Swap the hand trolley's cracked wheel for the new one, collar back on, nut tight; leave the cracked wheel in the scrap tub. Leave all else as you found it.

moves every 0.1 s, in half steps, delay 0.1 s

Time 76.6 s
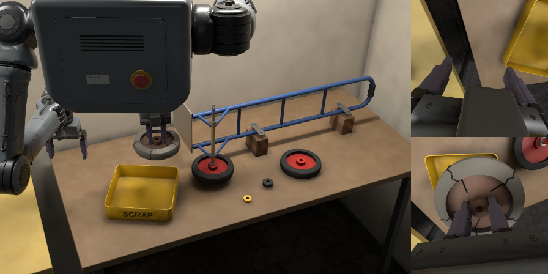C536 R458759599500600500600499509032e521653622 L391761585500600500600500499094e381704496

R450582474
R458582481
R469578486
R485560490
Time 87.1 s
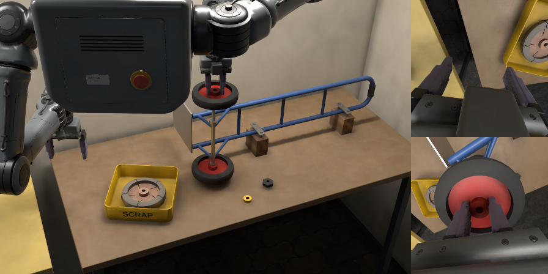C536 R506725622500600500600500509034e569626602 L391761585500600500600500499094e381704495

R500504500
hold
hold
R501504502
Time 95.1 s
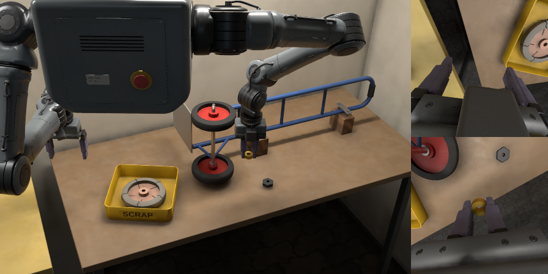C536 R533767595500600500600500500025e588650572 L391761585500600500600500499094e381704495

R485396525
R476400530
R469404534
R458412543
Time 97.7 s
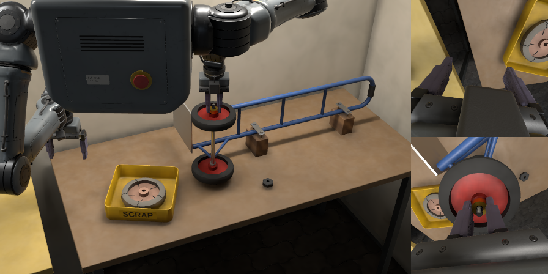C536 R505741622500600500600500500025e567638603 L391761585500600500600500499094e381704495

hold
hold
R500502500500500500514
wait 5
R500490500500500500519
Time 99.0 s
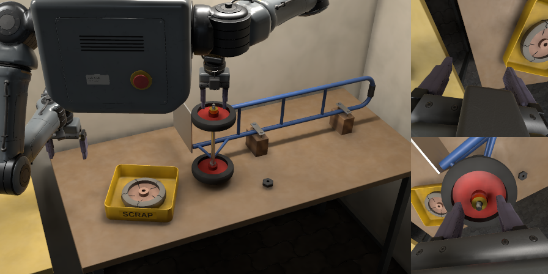C536 R506736622500600500600500500058e569635602 L391761585500600500600500499094e381704495

R572462485500504500500
R595492476500504500500
R600518476500504500500
R594542479500504500500
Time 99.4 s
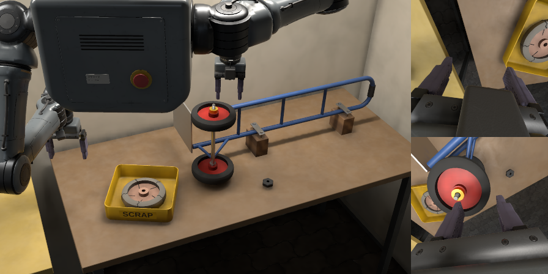C536 R520727619500600500600500498058e580630589 L391761585500600500600500499094e381703495

R587562481500504500500
R573578482500504500500
R559590486502504499500
R545598490502504499500e500528496
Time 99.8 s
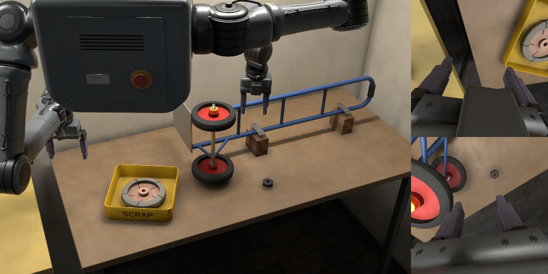C536 R539740615499600500600501495058e589636574 L391761585500600500600500499094e381703495

R534602491500506500500e490528515
R528604493e489538516
R524606493502504499500e487552513
R521606492502504499500e481554518
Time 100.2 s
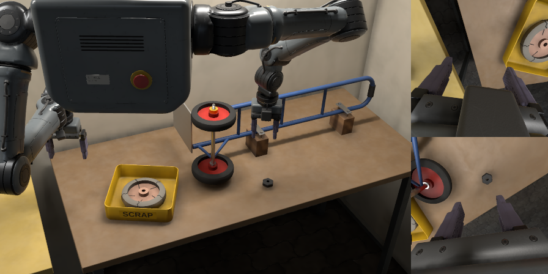C536 R547760613500600500600500491058e588643575 L391761585500600500600500499094e381704495

R518606494500504500500
R514606496500504500500
R511604496501504502500
R507588496503504501500
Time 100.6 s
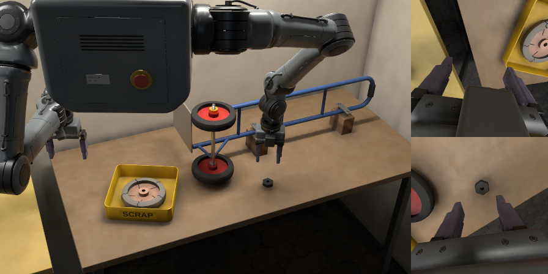C536 R552787611500600499599500488058e582656581 L391761585500600500600500499094e381704495

R503560498502504499500
R501534502
hold
hold
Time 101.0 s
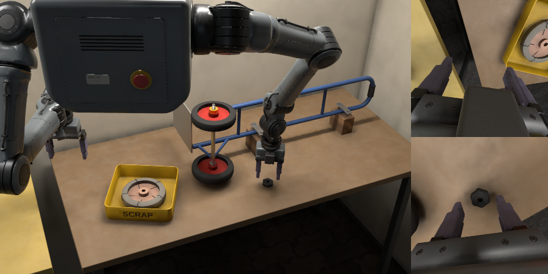C536 R553802611500600500599500486058e576666584 L391761585500600500600500499094e381704495

hold
hold
R502512499
R502524499
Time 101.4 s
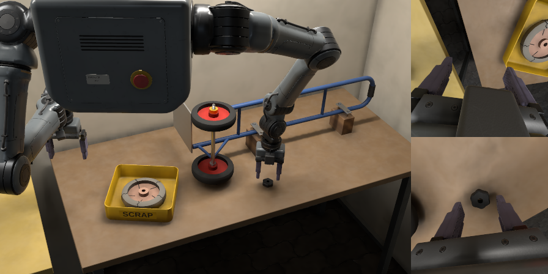C536 R553802611500600500599500486058e576666584 L391761585500600500600500499094e381704495

R499532498
R500534500500498500500
R502528499
R500518500500500500460
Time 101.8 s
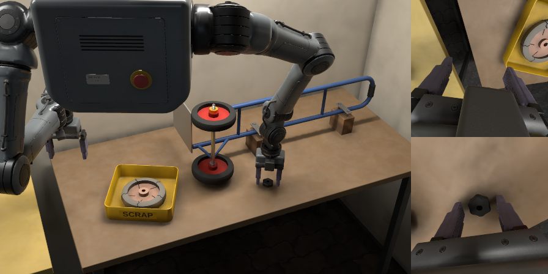C536 R553809611500600500599500486058e572671585 L391761585500600500600500499094e381704495

R500508500500500500460
R501504502500500500460
hold
hold
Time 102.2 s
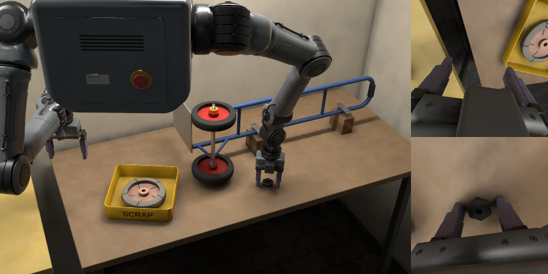C536 R554811611500600500599500486053e570673585 L391761585500600500600500499094e381704495

R499500498500500500460
R500500500500500500490
R500500500500500500490
R500500500500500500490
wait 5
R500484500500496500500
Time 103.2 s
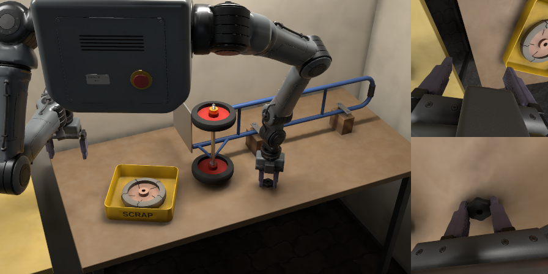C536 R553811611500600500599500486038e570673585 L391761585500600500600500499094e381704495

R498466501500490500500
R499452503500480500500e529466490
R496444500500470500500
R494442501500464500500
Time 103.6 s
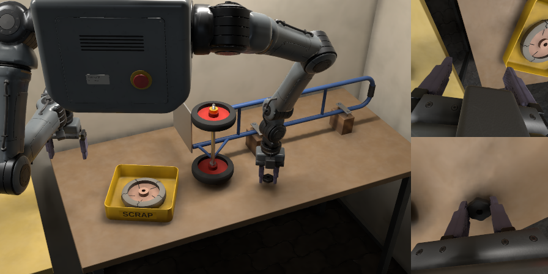C536 R553805611500600500600500495038e574668584 L391761585500600500600500499094e381704495

R490442503500464500500
R490442503500464500500
R489442502498464501500e522468482
R488442503498464501500
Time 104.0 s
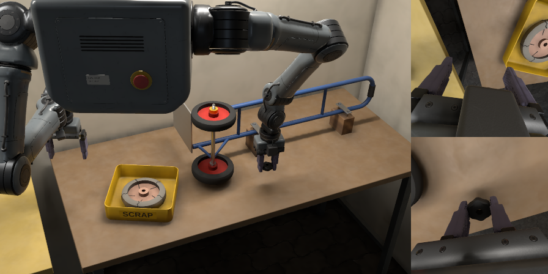C536 R551792611500600501597500523038e580659582 L391761585500600500600500499094e381704495

R488444503500464500500
R486444504500464500500
R486442504500464500500
R484442505500464500500
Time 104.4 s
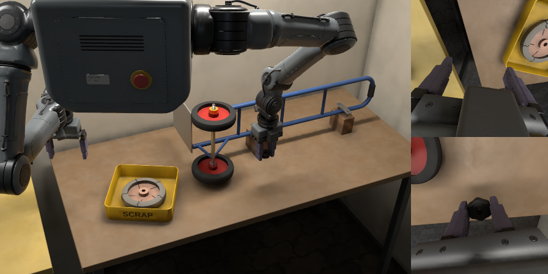C536 R548779612500600500587500549038e584652579 L391761585500600500600500499094e381704495

R484444505499464498500
R483444503499464498500
R481444504498464501500
R481444504498464501500
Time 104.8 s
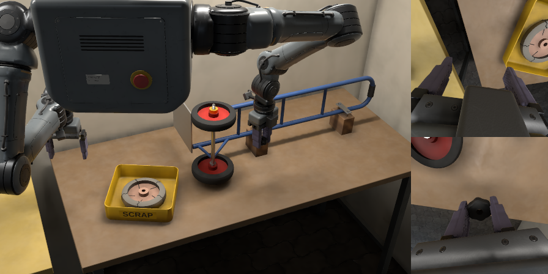C536 R545767613500600500573499569038e586646577 L391761585500600500600500499094e381704495

R481446504500464500500
R480446505500464500500
R478446506500464500500
R476446507500464500500
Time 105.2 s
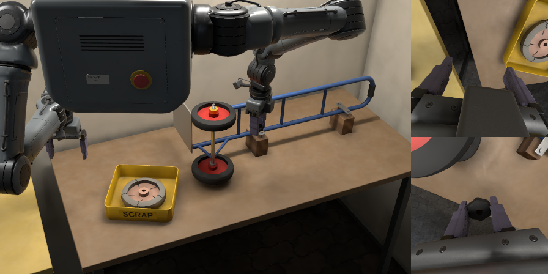C536 R540753614500600500547500588038e588641576 L391761585500600500600500499094e381704495

R474448506500464500500e494478513
R471448506499464498500e493472520
R470450508499464498500
R467452508498464501500
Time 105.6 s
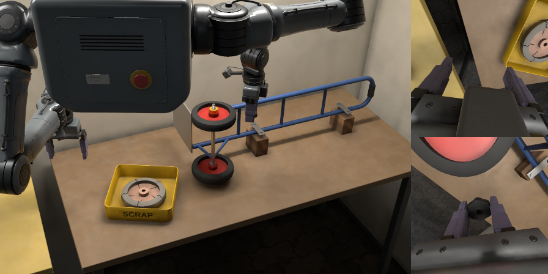C536 R534741615500600501521499598038e587636578 L391761585500600500600500499094e381704495

R465454507498464501500
R461458509500464500500
R456460512500464500500e476472538
R452468512500466500500
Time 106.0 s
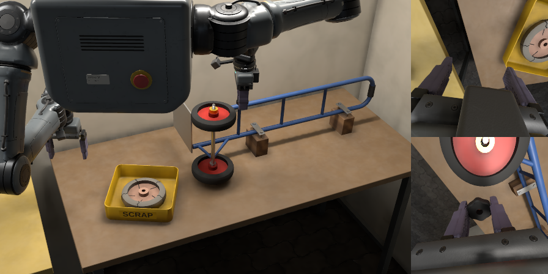C536 R527731617500600500493500600038e584632583 L391761585500600500600500499094e381704495

R449474512500464500500
R446484511500464500500
R443496513500464500500
R447514513498464501500
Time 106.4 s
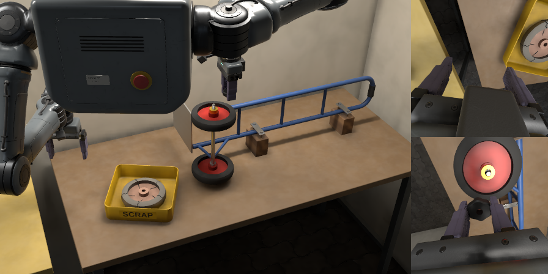C536 R515725620500600500466500594038e577627593 L391761585500600500600500499094e381704495

R453526511498466501500
R470532508500472500500
R488532503501482502500
R497520499501492502500
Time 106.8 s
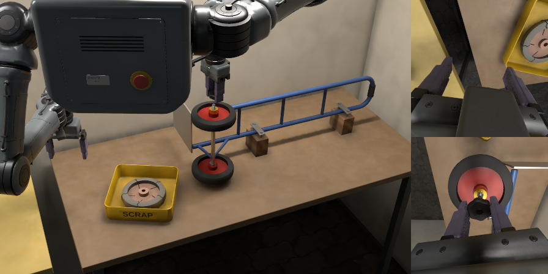C536 R506729622500600500445500583038e568629602 L391761585500600500600500499094e381704495

hold
hold
hold
R500504500
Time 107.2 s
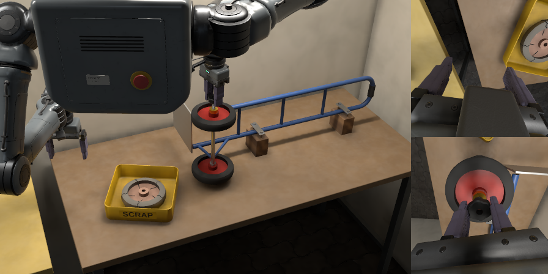C536 R505732622499600500440500580038e568631603 L391761585500600500600500499094e381704495

R498508501
R498514501e492498507
R500516500e491504508
R500516500
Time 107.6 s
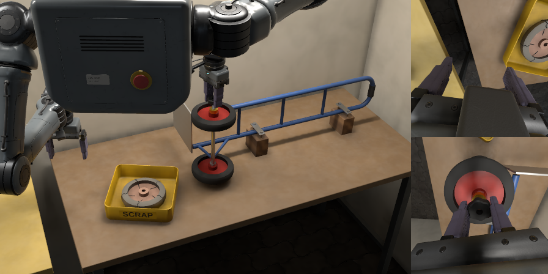C536 R505734622500600500440500580038e567631603 L391761585500600500600500499094e381704495

R500514500
R500506500
hold
hold
